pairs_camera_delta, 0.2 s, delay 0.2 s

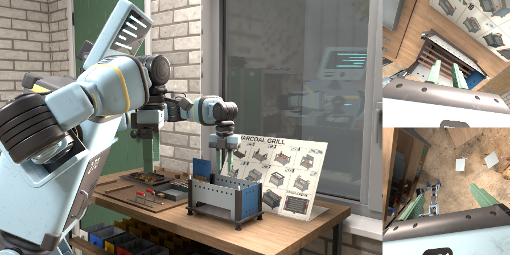R -91 78 896, 1 99 11, -3 11 -99, 110. L 124 147 1439, 0 99 12, 93 4 -37, 28. Base. Camera 482, 0 -99 -11

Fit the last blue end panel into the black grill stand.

R: position x=+0 y=+0 z=+0 rotation rx=-0.1 ry=+0.0 rz=+0.0 | L: position x=-41 y=-7 z=+90 rotation rx=-0.1 ry=-13.9 rz=-1.3 | base forward=+0 left=+0 turn_left=+0.0
